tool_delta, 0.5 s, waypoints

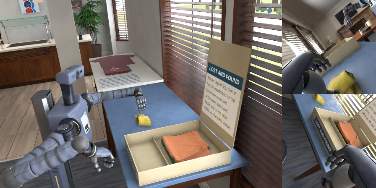R -253 760 974, 0 100 0, 61 0 79, 26, tips 15 26 124, 21 67 125, 4 68 125, -12 67 122, -28 70 109. L -78 853 1752, 10 76 -65, -12 65 75, 58, tips 15 -10 124, 21 -83 125, 4 -83 125, -12 -84 122, -27 -86 109. Base. Camera 938, -3 38 93, 100 9 0

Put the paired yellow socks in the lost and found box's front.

R500500500500500500501t500499500i500500500m500501500r500500500l500500500 L500481486468502503501t500501500i500500500m500500500r500500500l500500500 B500500500
